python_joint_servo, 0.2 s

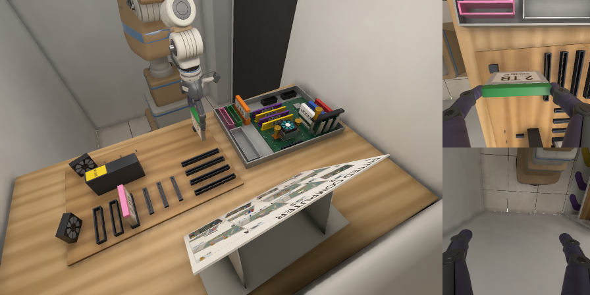R joints 153 4 -145 69 -85 71 35, 403 -243 380, 0 0 -100, 0 100 0, 126, tips 0 -74 146, 0 74 147. L joints 5 146 -91 122 -2 24 -4, 20 604 129, 1 0 -100, 4 100 0, 93, tips 0 55 146, 0 -54 147. Torso joints 480. Base. Camera 177 1128 602, -27 -59 -76, -89 45 -3
right.servo_j([2.663, 0.068, -2.535, 1.206, -1.483, 1.241, 0.615])
right.gripper.move(0.126)
right.move_thumb(0.000, -0.074, 0.146)
right.move_index(0.000, 0.074, 0.147)
left.servo_j([0.086, 2.551, -1.595, 2.131, -0.041, 0.415, -0.074])
left.gripper.move(0.093)
left.move_thumb(0.000, 0.055, 0.146)
left.move_index(0.000, -0.054, 0.147)
torso.move(0.480)
base.move(0.000, 0.000, 0.000)

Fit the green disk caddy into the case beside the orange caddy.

right.servo_j([2.662, 0.062, -2.541, 1.201, -1.481, 1.246, 0.613])
left.servo_j([-0.013, 2.556, -1.852, 2.157, 0.213, 0.423, -0.197])
left.gripper.move(0.078)
left.move_thumb(0.000, 0.014, 0.139)
left.move_index(0.000, 0.006, 0.130)
